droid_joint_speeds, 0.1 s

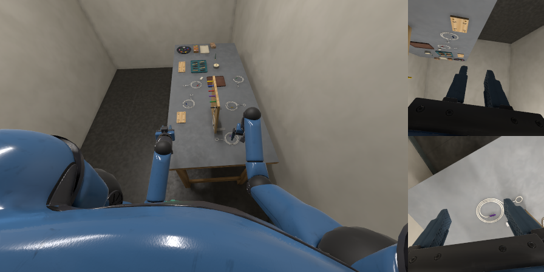R joints -11 23 88 0 -111 11, 555 -120 182, 0 0 -100, 0 100 0, 94. L joints 8 -16 123 -18 -49 14, 509 325 234, 80 34 -50, -35 93 9, 32. Torso joints 783. Base. Camera 98 13 894, 52 11 -85, 20 -98 0

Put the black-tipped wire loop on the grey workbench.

[0.00, -0.01, 0.02, 0.00, -0.01, 0.00, 0.00, 0.01, -0.01, 0.01, 0.01, 0.00, -0.01, 0.66, 0.000, -0.056, 0.176, -0.33]
